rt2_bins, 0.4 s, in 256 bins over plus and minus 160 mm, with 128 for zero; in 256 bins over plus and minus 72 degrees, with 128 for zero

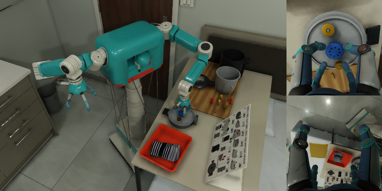R 320 -495 450, 0 0 -100, 0 100 0, 126, tips 0 -73 123, 72 0 123, 0 72 123, -72 0 123. L 445 94 86, 0 0 -100, -53 -85 0, 55, tips 0 35 123, 34 0 123, 0 -34 123, -35 0 123. Base. Camera 1149 -697 1239, -59 40 -70, 59 81 -3

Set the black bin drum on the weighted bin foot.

0 128 128 128 128 128 128 0 128 128 128 128 128 128 128 128 128 128 128 128 128 128 128 128 128 128 81 128 147 128 147 128 128 128 108 128 109 128 128 128 128 128
